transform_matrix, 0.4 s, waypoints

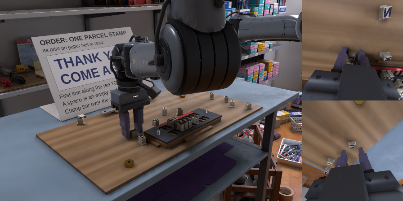R 318 -290 865, 0 0 -100, 75 -66 0, 32. L 309 125 830, 0 0 -100, -12 -99 0, 32. Base. Camera -245 574 1177, 68 -65 -34, -70 -72 -3
right matrix: 0.662 0.750 -0.002 0.318 0.750 -0.662 0.002 -0.290 0.000 -0.003 -1.000 0.865; gripper: 0.032
left matrix: 0.993 -0.122 0.002 0.309 -0.122 -0.993 0.003 0.125 0.001 -0.003 -1.000 0.830; gripper: 0.032
base: 0.000 0.000 0.000

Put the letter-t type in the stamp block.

left matrix: 0.993 -0.121 0.002 0.309 -0.121 -0.993 0.003 0.125 0.002 -0.003 -1.000 0.830; gripper: 0.000
